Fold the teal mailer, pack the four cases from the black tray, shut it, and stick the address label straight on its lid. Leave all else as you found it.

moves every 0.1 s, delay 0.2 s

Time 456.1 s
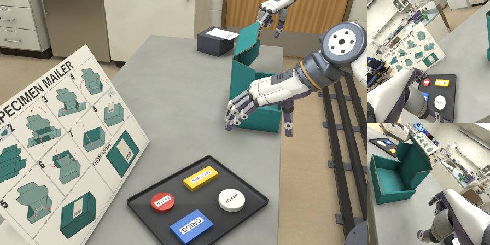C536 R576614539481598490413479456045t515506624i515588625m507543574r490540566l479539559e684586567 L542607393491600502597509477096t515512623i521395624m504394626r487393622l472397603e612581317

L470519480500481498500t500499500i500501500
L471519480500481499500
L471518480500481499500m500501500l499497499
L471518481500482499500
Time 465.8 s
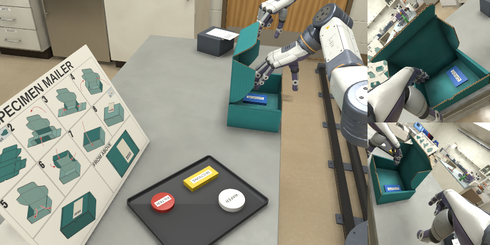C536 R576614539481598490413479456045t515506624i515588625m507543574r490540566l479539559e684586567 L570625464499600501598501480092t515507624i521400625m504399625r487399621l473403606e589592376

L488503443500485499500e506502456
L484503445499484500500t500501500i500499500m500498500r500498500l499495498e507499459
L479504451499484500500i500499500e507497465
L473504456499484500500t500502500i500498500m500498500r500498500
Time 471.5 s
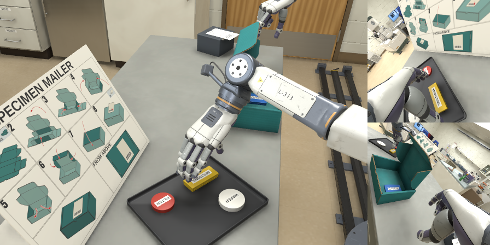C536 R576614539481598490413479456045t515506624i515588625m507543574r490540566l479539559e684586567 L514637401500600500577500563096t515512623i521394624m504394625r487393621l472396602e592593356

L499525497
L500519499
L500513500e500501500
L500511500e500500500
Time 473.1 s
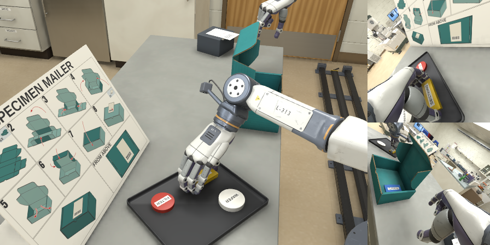C536 R576614539481598490413479456045t515506624i515588625m507543574r490540566l479539559e684586567 L514648400500600500577500563078t515498625i521406625m504405625r487411621l472408608e593597357

Li499514500m500506500l500501500
hold
hold
L502487501
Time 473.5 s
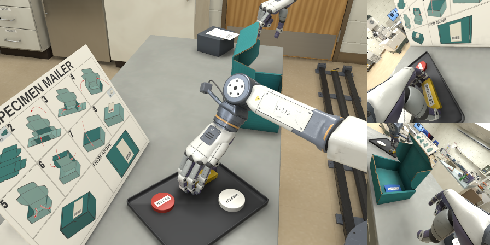C536 R576614539481598490413479456045t515506624i515588625m507543574r490540566l479539559e684586567 L514648400500600500577500563077t515497625i521406625m504405625r487411621l472410609e593597357

L506475503500501500500
L519472510500506500500
L533478518500512500500
L543483523500516500500
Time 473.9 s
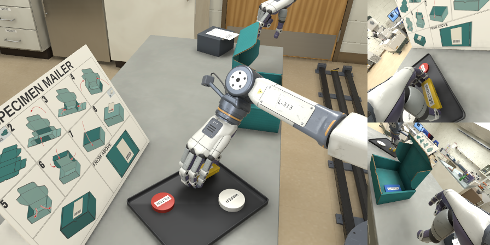C536 R575614539481598490413479456045t515506624i515588625m507543574r490540566l479539559e684586567 L517641402500600500579500561077t515497625i521406625m503405625r487411621l472410609e593594354

L546485525500516499500e504496484
L547485525500516499500
L548485526500516499500
L548485525500516500500
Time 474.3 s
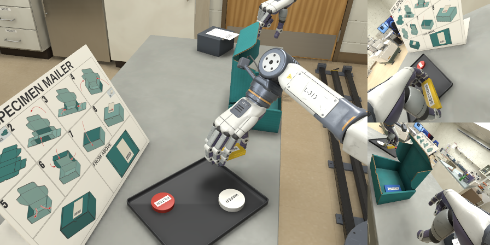C536 R576614539481598490413479456045t515506624i515588625m507543574r490540566l479539559e684586567 L535635412500600500591500542077t515497625i521406625m503405625r487411621l472410609e595593347

L548486527500516499500
L544487528500516499500
L541488532500516499500e495496510
L535490537500517500500e493496518
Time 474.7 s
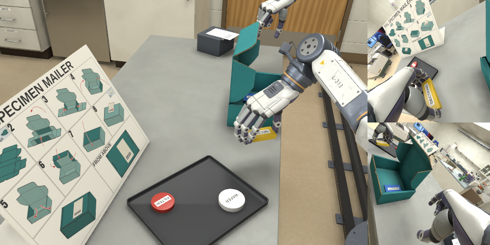C536 R576614539481598490413479456045t515506624i515588625m507543574r490540566l479539559e684586567 L554629423500600500598500521077t515497625i520406625m503405625r487411621l472410609e595593347

L529493541500516499500e492499525
L523495546500516499500e491499532
L518497550500516500500e491499536
L514498553500516500500e492498538
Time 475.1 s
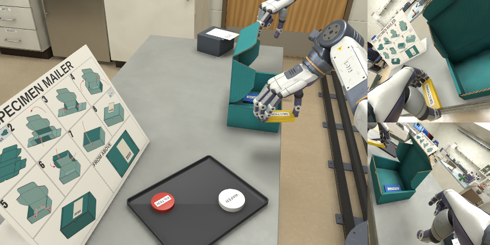C536 R576614539481598490413479456045t515506624i515588625m507543574r490540566l479539559e684586567 L566625439500600500600500498077t515497625i520406625m503405625r487411621l472410609e591592356

L511498555501515500500
L507499555501510500500
L503502555500505500500
L498503555500502500500
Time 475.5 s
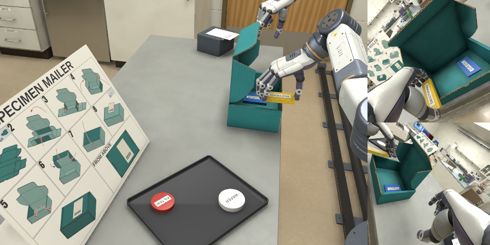C536 R576614539481598490413479456045t515506624i515588625m507543574r490540566l479539559e684586567 L570625461500600500598500479077t515497625i520406625m503405625r487411621l472410609e589592374

L496503555e505496551
L496503555e508494551
L496502551e510493547
L497502533
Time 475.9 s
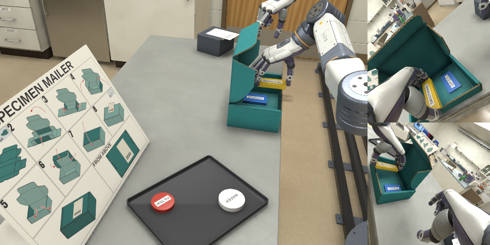C536 R575614539481598490413479456045t515506624i515588625m507543574r490540566l479539559e684586567 L569626484501600499597499477077t515497625i520406625m503405625r487411621l472410609e590590395

L498501513
hold
hold
hold
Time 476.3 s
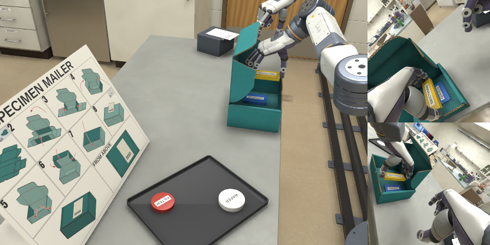C536 R576614539481598490413479456045t515506624i515588625m507543574r490540566l479539559e684586567 L568627492500600500597500477077t515497625i520406625m503405625r487411621l472410609e592589403

L490513503
L481526506
L484539504
L493542501
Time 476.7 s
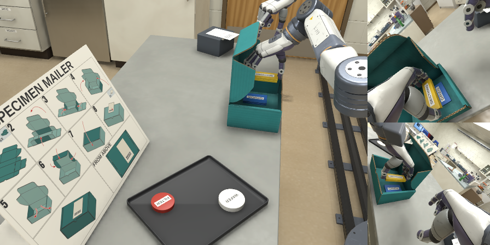C536 R576614539481598490413479456045t515506624i515588625m507543574r490540566l479539559e684586567 L564632493500600500597500477077t515497625i520406625m503405625r487411621l472410609e593592404

L500534500
L501521500t501485500i500511501m500505500
L501510500t500495500i500504500m500502500
Lt500501500i500499500m500499500r500499500l500499500
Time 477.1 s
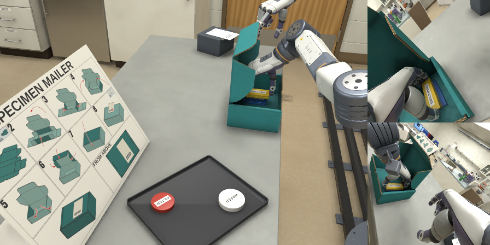C536 R576614539481598490413479456045t515506624i515588625m507543574r490540566l479539559e684586567 L563645493500600500597500477077t515497625i520406625m503405625r487411621l472410609e595598404

Lt500503500i500497500m500496500r500496500
Lt500504500i500495500m500494500r500494500l500496499
Lt500508500i500493500m500492500r500490500l500490495
Li500496501m500497500r500491500l500491496
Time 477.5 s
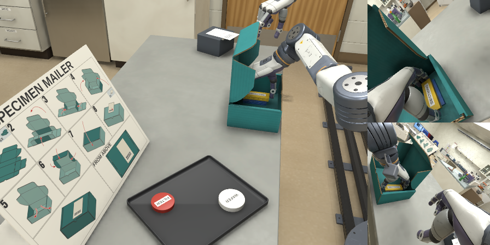C536 R576614539481598490413479456045t515506624i515588625m507543574r490540566l479539559e684586567 L563646493500600500597500477084t515501624i521402625m503401625r487407621l472408608e595599404

hold
Lm501501500
hold
hold
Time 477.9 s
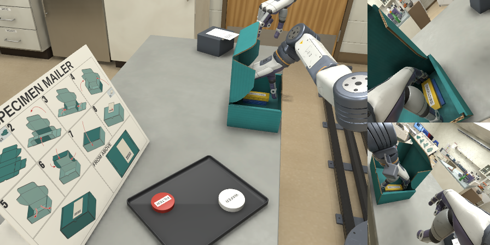C536 R576614539481598490413479456045t515506624i515588625m507543574r490540566l479539559e684586567 L563646493500600500597500477095t515508624i521398626m504398625r487399622l472399604e595599404

L499485500e497490500
L500470500e495482500
L501457497e493478498
L503456491e493481494
L507467476t500495501m500502500e490487478
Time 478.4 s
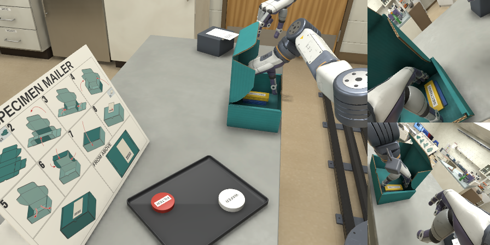C536 R575614539481598490413479456045t515506624i515588625m507543574r490540566l479539559e684586567 L563638493500600500597500477094t515508624i521398626m504398625r487399622l472399604e593593404

L512482460t500499500i500501500m500501500r500501500l500501500
L515492449t500497501m500501500
L516494446t500501499i500501499l500501500
L512497446t500497500i500501500m500502500
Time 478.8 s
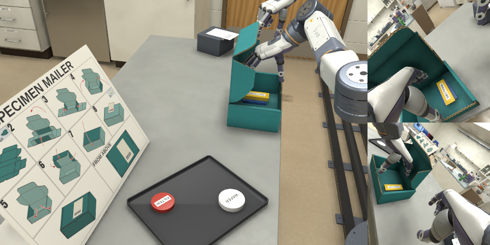C536 R576614539481598490413479456045t515506624i515588625m507543574r490540566l479539559e684586567 L566626482500600500597500477091t515505625i521399626m504400625r487399621l472400604e589591390

L507498446500499499500t500501499m500501500r500501500l500500501e499502449
L499500445500498499500e502500447
L493502444499498499500t500501500i500501500e505499446
L488503445499498499500m500501500e508498447
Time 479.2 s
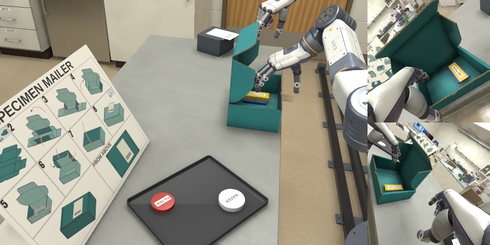C536 R576614539481598490413479456045t515506624i515588625m507543574r490540566l479539559e684586567 L571625460500600501598501478089t515504624i521400626m504401625r487400621l472400604e589592369

L486502447499498500500t500498500i500499500r500501500l500501501
L483502448500498500500t500499500i500501500
L479503450500497500500i501500500r500502500
L474505451t500495501i500503500m500502500
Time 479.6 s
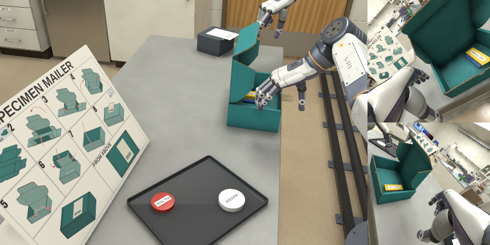C536 R576614539481598490413479456045t515506624i515588625m507543574r490540566l479539559e684586567 L566625438500600500598500481088t515504624i521400626m504401625r487401621l472401605e594592348

L470506454500498500500t500499500i501500500m500501500
L467507456500497500500t500495500i500501500m500501500l500499500e517494468
L465506457500497500500t500502499i500499499r500501500e515492474
L465506457500497500500t500497500i500502500m500502500
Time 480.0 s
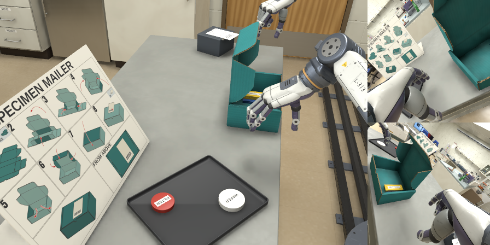C536 R576614539481598490413479456045t515506624i515588625m507543574r490540566l479539559e684586567 L556628419500600501599500484084t515502625i521402626m504403625r487402621l472403606e602591332

L464506457t500502500i500499500m500501500l500501500
L464506457500498500500i500501500
L466508458500497500500i500502500m500501500r500501500l500501501
L472515460l500502501
